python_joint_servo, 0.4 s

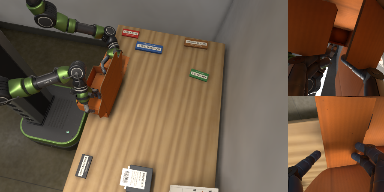R joints -29 -1 100 -39 -103 -63, 464 -96 98, 26 6 -96, 0 100 7, 66, tips 0 -40 145, 12 46 146, -12 39 147. L joints 18 4 60 87 -67 158, 478 108 85, -5 -99 -15, 99 -3 -15, 21, tips 0 18 143, 12 -20 145, -12 -19 145. Torso joints 719. Base. Camera 783 -508 1200, -7 42 -91, 98 21 2
right.servo_j([-0.507, -0.023, 1.739, -0.681, -1.801, -1.094])
right.gripper.move(0.066)
right.move_thumb(0.000, -0.040, 0.145)
right.move_index(0.012, 0.046, 0.146)
right.move_middle(-0.012, 0.039, 0.147)
left.servo_j([0.313, 0.071, 1.056, 1.514, -1.173, 2.766])
left.gripper.move(0.021)
left.move_thumb(0.000, 0.018, 0.143)
left.move_index(0.012, -0.020, 0.145)
left.move_middle(-0.012, -0.019, 0.145)
torso.move(0.719)
base.move(0.000, 0.000, 0.000)

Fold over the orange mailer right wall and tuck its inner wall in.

right.servo_j([-0.440, 0.055, 1.559, -0.585, -1.781, -1.164])
right.gripper.move(0.060)
right.move_thumb(0.000, -0.037, 0.145)
right.move_index(0.012, 0.041, 0.147)
right.move_middle(-0.012, 0.036, 0.147)
left.servo_j([0.314, 0.083, 1.013, 1.514, -1.177, 2.777])
left.gripper.move(0.032)
left.move_thumb(0.000, 0.025, 0.145)
left.move_index(0.012, -0.025, 0.146)
left.move_middle(-0.012, -0.024, 0.146)
torso.move(0.718)
